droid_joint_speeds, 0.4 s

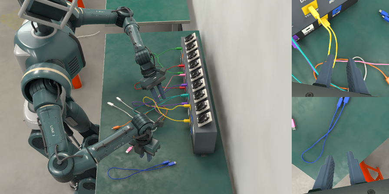R joints 38 71 -35 110 79 -96 -25, 405 -371 177, 4 6 -100, 83 -56 0, 24. L joints 71 26 -88 103 56 -60 31, 481 -26 136, 35 -41 -84, -77 -64 -1, 24. Torso joints 445. Base. Camera 408 -1256 1427, 0 69 -72, 100 -3 -2

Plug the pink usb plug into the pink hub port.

[0.00, 0.00, 0.00, 0.00, 0.00, 0.00, 0.00, 0.78, -0.01, -0.18, -0.08, -0.16, 0.39, 0.17, -0.80, 0.78, 0.000, 0.000, 0.000, 0.000]
